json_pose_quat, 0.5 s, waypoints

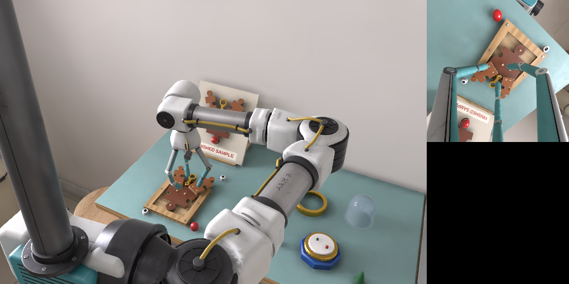R 520 24 883, 0 0 -100, 4 100 0, 51, tips 0 -33 200, 27 15 200, -27 16 200. Camera -223 -326 1671, 74 27 -62, 33 -94 -1
{"arm": {"position": [0.520, 0.024, 0.883], "rotation": [0.001, 0.019, 1.000, 0.001], "gripper": 0.051, "thumb": [0.000, -0.033, 0.200], "index": [0.027, 0.015, 0.200], "middle": [-0.027, 0.016, 0.200]}}

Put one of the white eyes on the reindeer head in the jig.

{"arm": {"position": [0.427, 0.123, 0.886], "rotation": [0.002, 0.066, 0.998, -0.002], "gripper": 0.062, "thumb": [0.000, -0.037, 0.199], "index": [0.032, 0.018, 0.199], "middle": [-0.032, 0.018, 0.199]}}
